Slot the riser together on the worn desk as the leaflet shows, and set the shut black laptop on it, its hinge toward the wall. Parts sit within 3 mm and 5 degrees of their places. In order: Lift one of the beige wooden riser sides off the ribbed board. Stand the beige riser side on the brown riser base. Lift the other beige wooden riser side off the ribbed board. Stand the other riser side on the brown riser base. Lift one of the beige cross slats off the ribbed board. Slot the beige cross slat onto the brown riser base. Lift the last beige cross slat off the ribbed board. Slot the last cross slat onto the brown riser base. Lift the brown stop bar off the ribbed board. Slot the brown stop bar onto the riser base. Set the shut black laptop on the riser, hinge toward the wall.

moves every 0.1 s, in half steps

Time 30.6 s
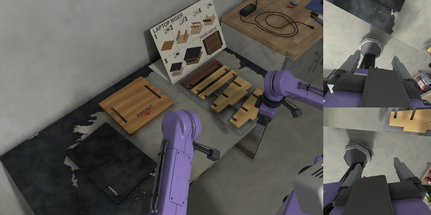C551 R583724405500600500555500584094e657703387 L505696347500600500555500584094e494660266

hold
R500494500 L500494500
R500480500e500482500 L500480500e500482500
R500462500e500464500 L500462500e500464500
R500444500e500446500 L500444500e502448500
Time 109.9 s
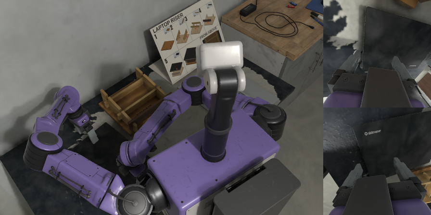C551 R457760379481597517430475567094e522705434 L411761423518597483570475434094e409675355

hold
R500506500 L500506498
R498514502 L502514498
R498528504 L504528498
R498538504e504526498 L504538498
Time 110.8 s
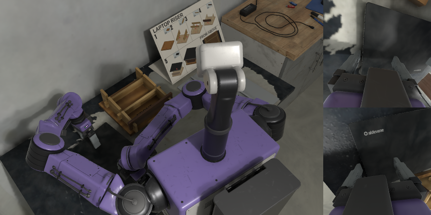C551 R457769380481597517430475567094e523711433 L412770422518597483570475434094e409680357

R498516502 L504514498
R495508506 L509508493
R489502511 L511502491
R487500513 L513500487
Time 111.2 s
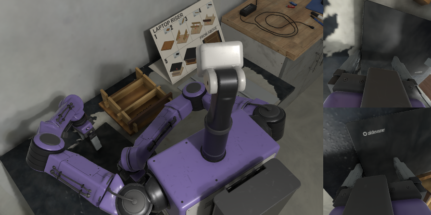C551 R456771380481597517430475567094e523712433 L413772422518597483571475434094e409680356

R487498513 L513500487
R485498515502500502500 L517498484
L517498484
hold
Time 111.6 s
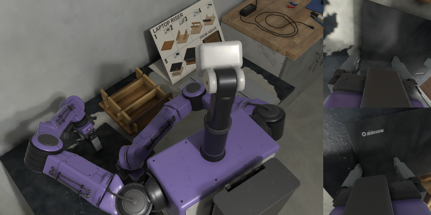C551 R456772381483598514429478567094e523712433 L413772421516598485571478433094e408679355

hold
hold
R485488517 L517494486
R485480517 L517484486
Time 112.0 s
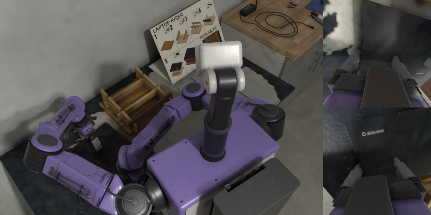C551 R456772380484598514429479567094e523712432 L413772421516598485571479433094e408678355

R485464517e498484504 L517468486
R488446519e499476506 L517452488
R488426519e497464508 L519432488e498476482
R488410519e495450506 L519416488
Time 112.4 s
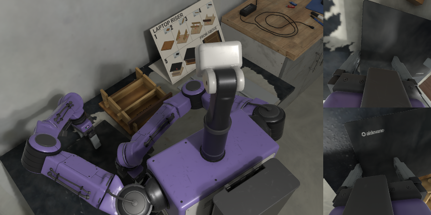C551 R456766380484598514429479567094e523709433 L413765421516598485572479433094e408675353

R487392517e497438510 L519400488
R488382519e499432510 L517390488
R492384529507496507500e505438514 L517390492495496492500
R500396544509490507500e518448525 L516400501495490492500
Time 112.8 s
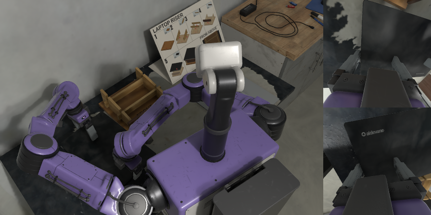C551 R456749381484598514428479566094e522699434 L413749421516598486572479434094e409669349

R510422573509480509500e540472543 L517422513497480492500
R521446601511470509500e564498561 L518448525499470492500
R529468626511462509500e589528575 L519470534499462492500
R534482642511456509500e605548575 L522484540501456492500
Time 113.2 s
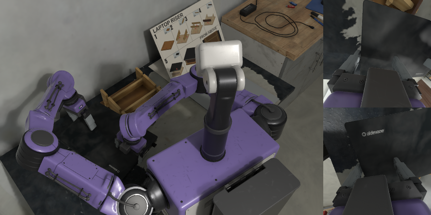C551 R461739392482598512419478554094e531697443 L412739425518598490581480445094e411664350

R535492650511454509500e614560568 L528490542501452492500
R534494654513452509500e615562556 L530492542503450492500
R532494654513452509500e614560544 L536492541503450492500
R528492654511452511500e609562531 L540494541503450490500
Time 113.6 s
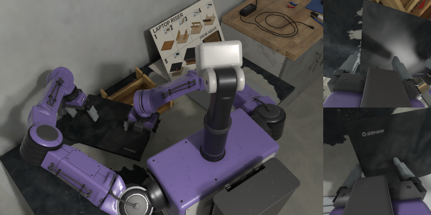C551 R468740414479597509407477528094e549707453 L412738433519598498593481470094e413664353

R525492652511452511500e598556520 L546494542503450490500
R521492651511452509500e585550511 L550494544505452490500
R517490649511452509500e571542504 L554494545507452489500
R515490645509452509500e554536499 L558494545507452489500
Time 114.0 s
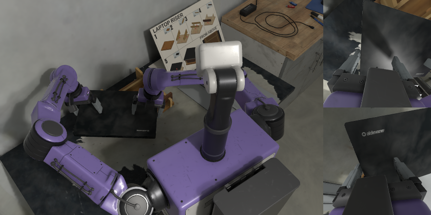C551 R474740439476597506403476500094e564714456 L415738440518598507598482497094e415662356

R511490644507450509500e540532497 L562494545507452489500
R508490640507450509500 L564492547507452491500
R504490636505450510500e516502501 L569492550507452491500
R499488631505450510500e506480505 L571492552507452491500
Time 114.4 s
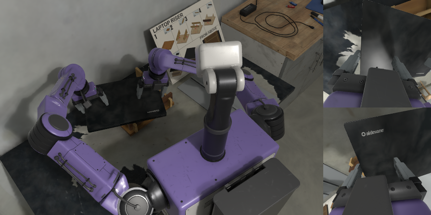C551 R478740463475597502407476471094e570717456 L421739447516598515595481525094e419659359

R495486627505450510500e493472507 L573492554509452491500
R493486623503450510500e479462508 L573492554509452493500
R488488613503452510500e468462505 L571494554509454493500
R486492598503458510500e454470502 L567498550509460493500
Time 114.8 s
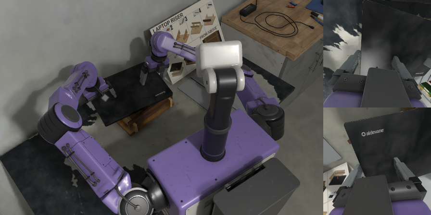C551 R479740486475597497419477446094e568712457 L429739454511597521584479550094e426656364

R484498570501468510500e462480497 L556504543508470495500
R484506542501476508500e470488497 L545510532508480495500
R483508516e486492497 L534510521508488495500
R484506497e494494501 L525508514
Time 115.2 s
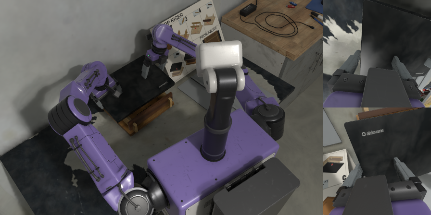C551 R479743498474596494428477434094e563709457 L434743459508597524576478562094e432655369

hold
hold
R484490483
hold
hold
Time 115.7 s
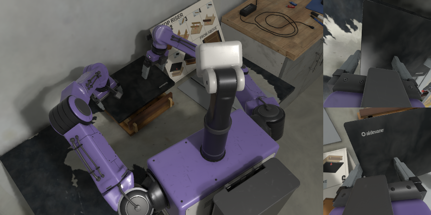C551 R479744499474597495429478433094e563708457 L435744459508597525575478563094e432656369

R484492481 L517494509
R484498481 L517498509
R484506479 L519508506
R486512479499498508500 L518512504
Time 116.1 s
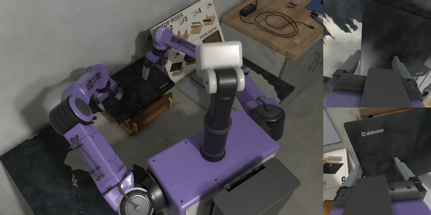C551 R479746498474597495429478433094e563709457 L435746459508597525575478563094e432656369

R486514477 L520514504
R488510477 L520512504
R486506477 L518508504
R486504479 L519504506
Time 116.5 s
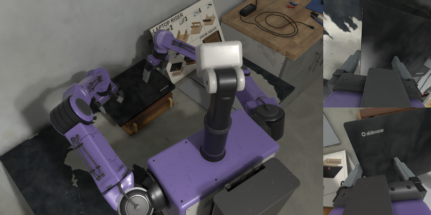C551 R480749498474596496429478433094e565711457 L435750458508597525575478563094e432657370

R484502481 L517500509
L517498509
L517498509506502495500
hold
hold
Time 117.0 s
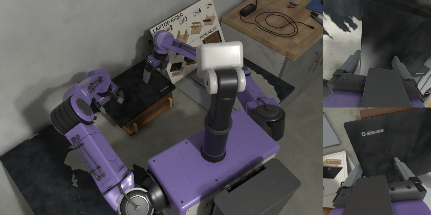C551 R480750497474596497429478433094e565711457 L436750458507596525575478562094e432657370

hold
R487498487 L513498507
R491498491 L508498503
R495498494 L504498500
R500500500 L499498494
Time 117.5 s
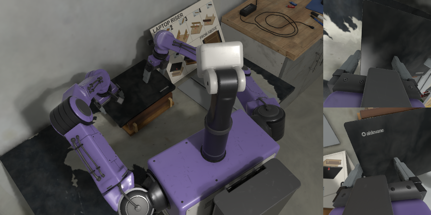C551 R480750497473596496430477433094e566711457 L436750458508596526575477562094e431657370

R506500503 L493498491
R511498509 L489496489
R513484509 L487482489
R511466507e502492502 L489464489
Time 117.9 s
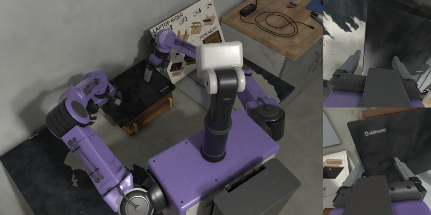C551 R482749499471596494430475433094e567711457 L434749456510596527575475561094e429657368

R516438503e506480505 L492438483
R522418496e513472507 L498416472
R534406477 L508406453
R545402458 L521404436
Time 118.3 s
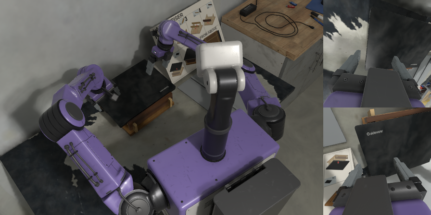C551 R485736497471595494430475433094e569707458 L434736451510596528575475561094e429650361

R553406441 L533408421e508436413
R556414433 L537414416e510442409
R549432440 L534430427e509454421
R538450453 L525450444e509468439
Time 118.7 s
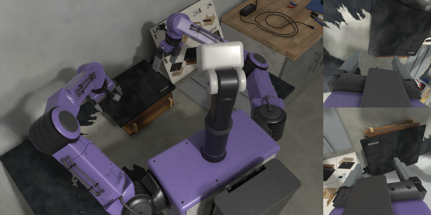C551 R494722487470595495430475433094e580702459 L439722439509595528575474561094e431640347

R522470472 L515472467e505482463
Le503492484
hold
hold
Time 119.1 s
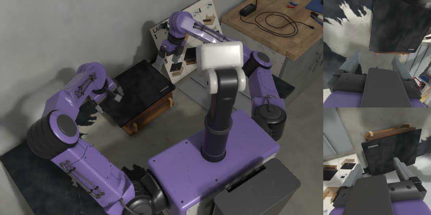C551 R496720485471596494430475433094e583700459 L441720436510596528575475561094e431638342

hold
hold
hold
hold
